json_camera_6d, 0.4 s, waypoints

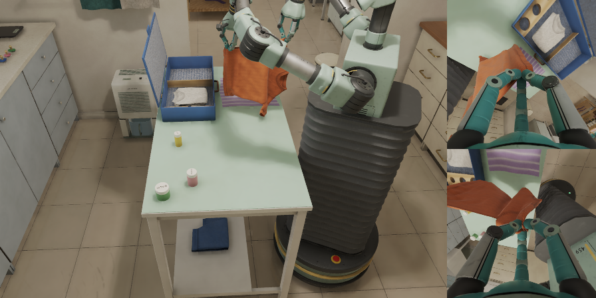R 257 -457 1472, -16 76 63, 91 36 -19, 3, tips 0 -6 148, 9 7 148, -9 7 148. L 27 -428 1485, -15 64 75, -96 -27 3, 1, tips 0 9 148, 8 -4 149, -7 -4 149. Base. Camera 1855, -1 -75 -66
{"right": {"position": [0.257, -0.457, 1.472], "rotation": [0.375, -0.546, 0.749, 0.912, 0.361, -0.194], "gripper": 0.003, "thumb": [0.000, -0.006, 0.148], "index": [0.009, 0.007, 0.148], "middle": [-0.009, 0.007, 0.148]}, "left": {"position": [0.027, -0.428, 1.485], "rotation": [-0.226, 0.719, -0.657, -0.962, -0.271, 0.034], "gripper": 0.001, "thumb": [0.000, 0.009, 0.148], "index": [0.008, -0.004, 0.149], "middle": [-0.007, -0.004, 0.149]}, "base": [0.000, 0.000, 0.000]}

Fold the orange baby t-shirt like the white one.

{"right": {"position": [0.257, -0.457, 1.471], "rotation": [0.375, -0.546, 0.749, 0.912, 0.361, -0.194], "gripper": 0.000, "thumb": [0.000, 0.006, 0.142], "index": [-0.003, -0.002, 0.141], "middle": [0.003, -0.002, 0.141]}, "left": {"position": [0.026, -0.427, 1.484], "rotation": [-0.227, 0.720, -0.656, -0.962, -0.272, 0.034], "gripper": 0.000, "thumb": [0.000, -0.003, 0.142], "index": [-0.006, 0.004, 0.140], "middle": [0.009, 0.006, 0.140]}, "base": [0.000, 0.000, 0.000]}
